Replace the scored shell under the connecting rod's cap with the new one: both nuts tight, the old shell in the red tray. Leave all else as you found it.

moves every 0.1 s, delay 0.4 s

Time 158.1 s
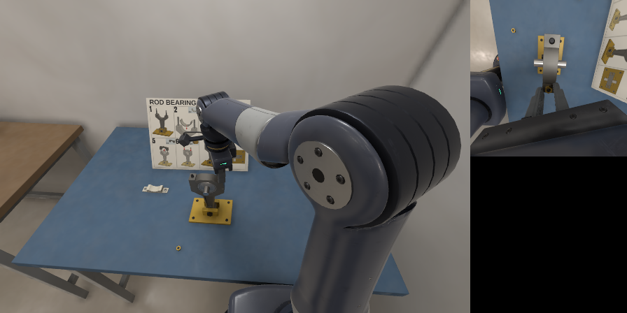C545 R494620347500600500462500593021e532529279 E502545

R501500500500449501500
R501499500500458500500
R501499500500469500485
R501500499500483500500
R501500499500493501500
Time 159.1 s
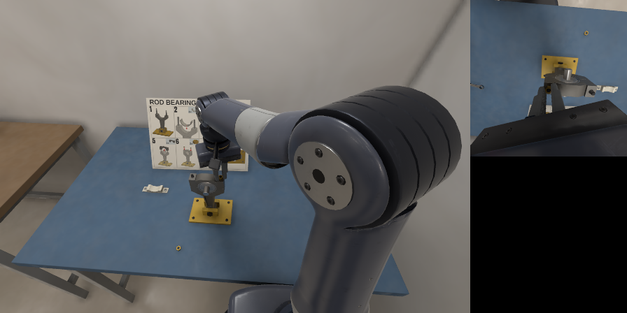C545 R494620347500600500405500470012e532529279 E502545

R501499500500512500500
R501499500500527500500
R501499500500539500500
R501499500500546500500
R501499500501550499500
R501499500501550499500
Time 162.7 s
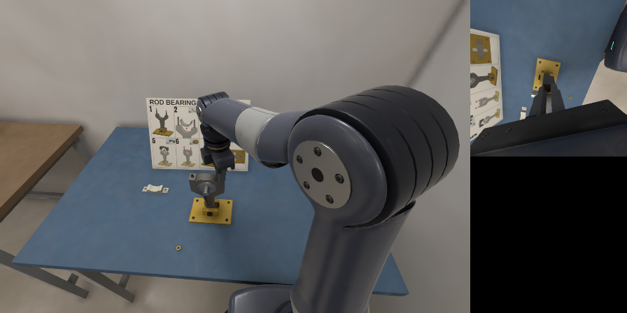C545 R494620347500600499542499409012e532529279 E502545

R501500499
hold
R501498499
R501489499500499500500
R499479499501498501500
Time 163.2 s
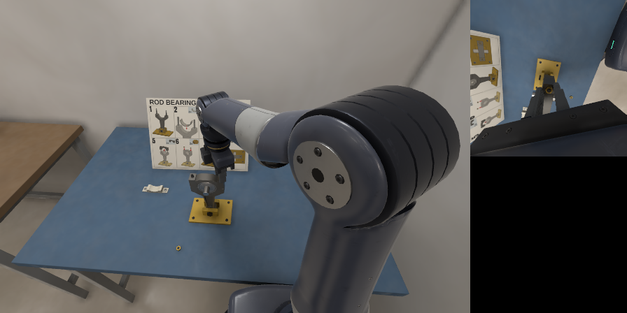C545 R494620347500600500540500408022e532529279 E502545

R495473496504493502500
R490475492507486503500
R483486487511477505500
R478500483513471506500
R475511482516467506500
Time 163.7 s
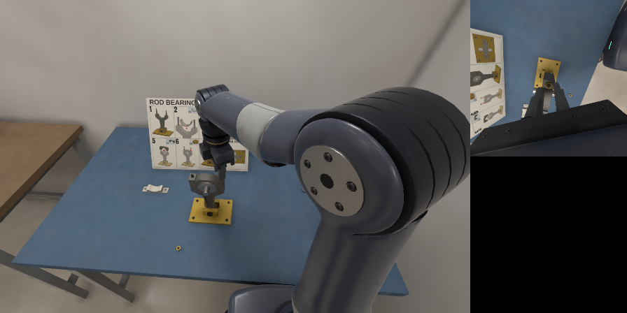C545 R494614346499600501542501409022e533528277 E502545

R476517482517465506500
R476522481517464504500
R477525482516463501500
R479528482513463497500
R480530481510462493500
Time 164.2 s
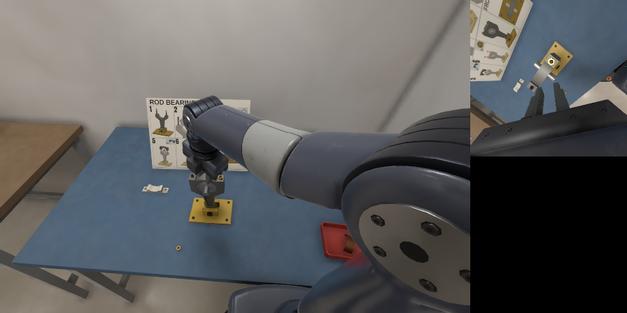C545 R482612339485597521579525444022e539526265 E502545

R481532481507462490500
R483532481505463488500
R486533481501463485500
R488532482498463483500
R489532484495464483500
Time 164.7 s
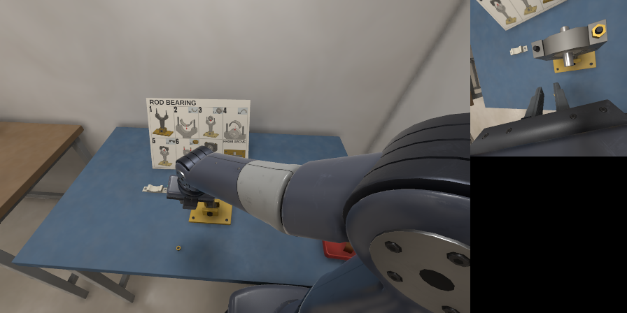C545 R470627329471592528596526514022e538526263 E502545

R491532484493465483500
R492535485492468485500
R493535487493474488500
R495531490495484493500
R497522495498493498500
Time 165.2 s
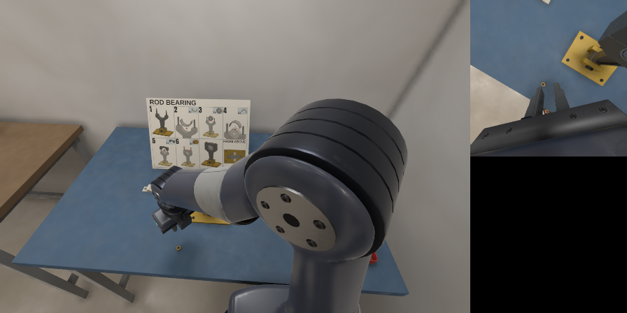C545 R463645319486598510568502573022e523530274 E502545

R499514497
R500508499
R501504499
R501502500
R500501500
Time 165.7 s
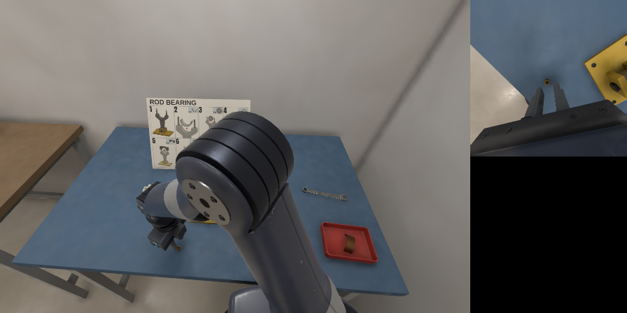C545 R459661314500600500540500592022e506539283 E502545

hold
hold
hold
R501506498
R500513497
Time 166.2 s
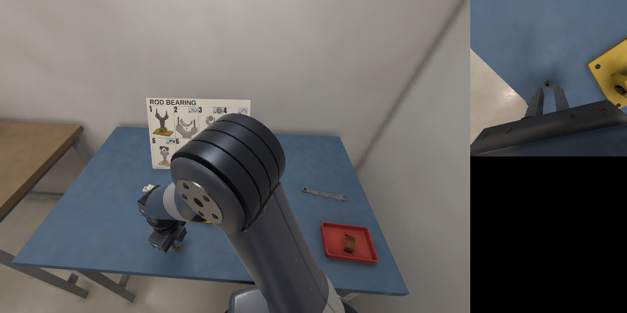C545 R459663314500600500540500592022e504540284 E502545

R500514498
R501511499
R501507500
R501505500
hold
hold
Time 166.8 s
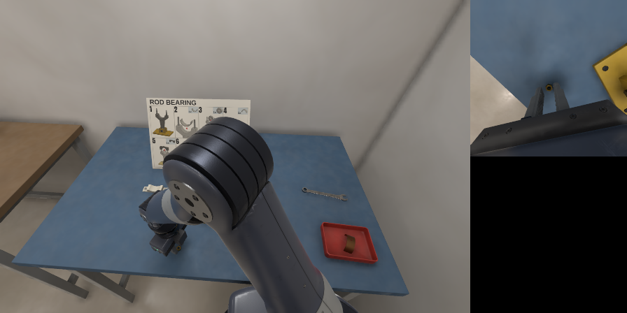C545 R459668313500600500540500591022e502542285 E502545

R501499500501500500487
hold
R500500499500500500500
hold
hold
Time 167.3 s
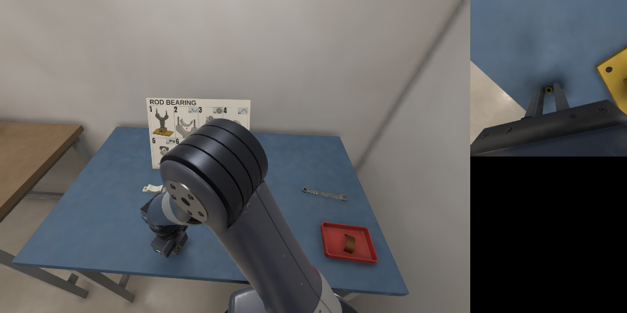C545 R459670314500600500540500591022e500543286 E502545

R501500500500500500496
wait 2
R501489500500499500500
R501476500500495500500
R502464502500483500500
R503458504500470500500
R503458507499462500500
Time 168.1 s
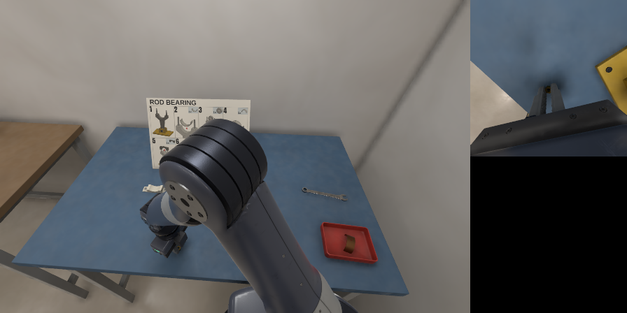C545 R459670313500600500540500592012e500543286 E502545

R504461508499459500500
R504463510500458500500
R505463512500457500500
R506464514500458500500
R507464516500457500500
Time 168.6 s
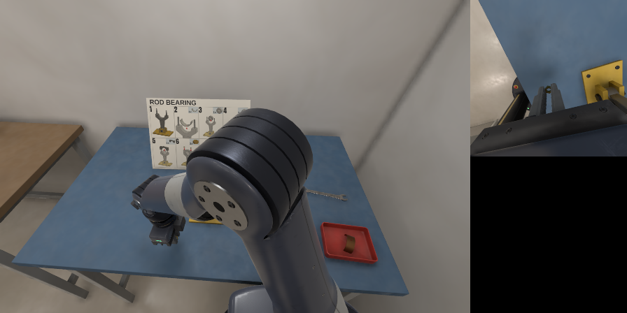C545 R460652315500600500502500600012e510536280 E502545

R508465517499457500500
R508467518499458500500
R509468521500457500500
R511469523500457500500
R511471525500457501500
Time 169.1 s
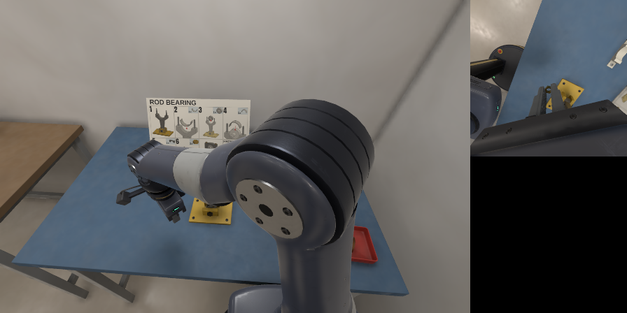C545 R462632322500600500429500571012e520531276 E502545

R512474527500458501500
R513481529500463500500
R513488530500471500500
R511500524500482500500
R508510515500492500500
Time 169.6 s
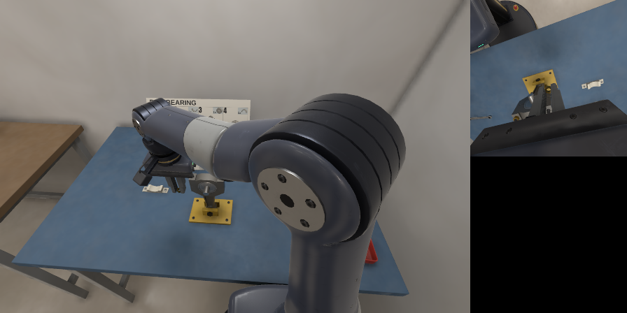C545 R467615334500600500400500499012e524530277 E502545

R505513507
R502509502
R501505500
R501503500
hold
